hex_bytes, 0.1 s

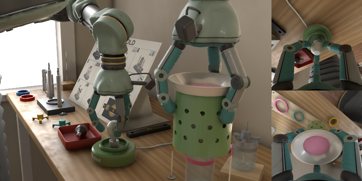R 100 138 443, 0 100 0, -53 0 85, 80, tips 0 -47 147, 38 25 147, -44 27 146. L -53 285 724, -1 100 1, 40 1 -92, 42, tips 0 29 147, 25 -14 146, -25 -15 146. Base. Camera 368, 0 25 97, 100 -1 0

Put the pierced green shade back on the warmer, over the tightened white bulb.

8008008008008008008B88008008008008008008008008008048017F97F98065A4B3F800800800800800800800800800800800800
